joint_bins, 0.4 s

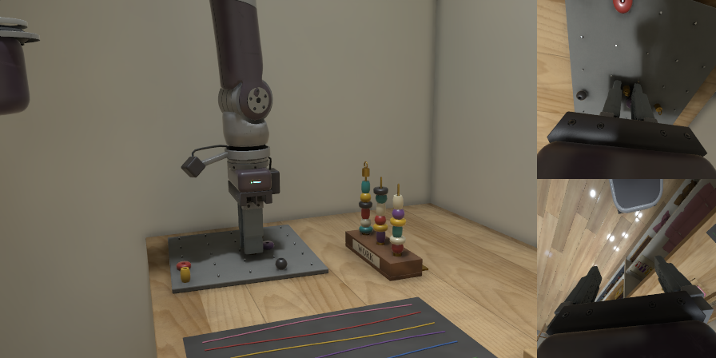R joints -13 4 41 115 0 20 13, 326 -126 221, 0 0 -100, 0 100 0, 94. L joints 67 50 37 87 -2 6 -20, 194 504 27, -1 -1 -100, -70 72 0, 21. Torso joints 820. Base. Camera 590 -124 291, -49 85 -21, 87 49 -4

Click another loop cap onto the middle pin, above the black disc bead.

128 128 128 128 128 128 128 255 128 130 128 126 128 128 129 57 128 128 128 128
